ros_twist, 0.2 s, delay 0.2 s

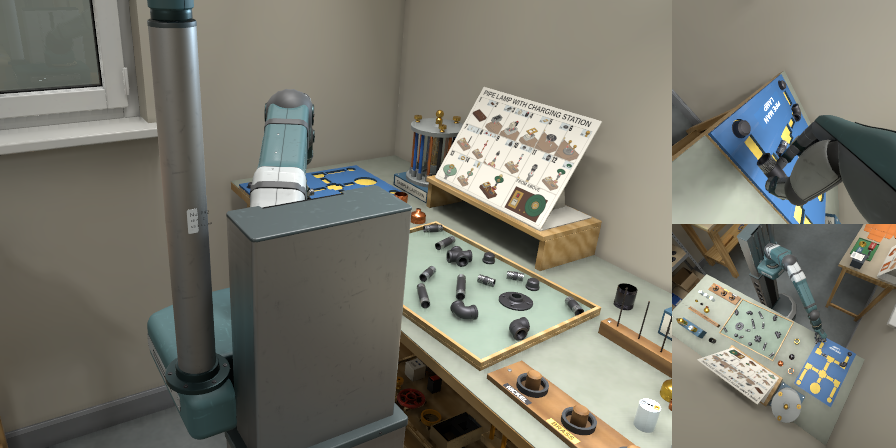R 719 -389 88, -4 -37 -93, 100 -6 -1, 7, tips 15 30 124, 16 60 125, 7 45 63. Base. Camera -770 369 743, 79 -46 -41, -49 -87 3

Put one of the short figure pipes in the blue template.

twist: {linear: {x: 0.064, y: 0.001, z: 0.001}, angular: {x: -0.01, y: 0.00, z: 0.02}}
gripper: {position: 0.000}
thumb: {thumb_x: 0.000, thumb_y: 0.000, thumb_z: 0.000}
index: {index_x: 0.000, index_y: 0.000, index_z: 0.000}
middle: {middle_x: 0.000, middle_y: 0.000, middle_z: 0.000}
cmd_vel: {linear: {x: 0.000, y: 0.000}, angular: {z: 0.00}}
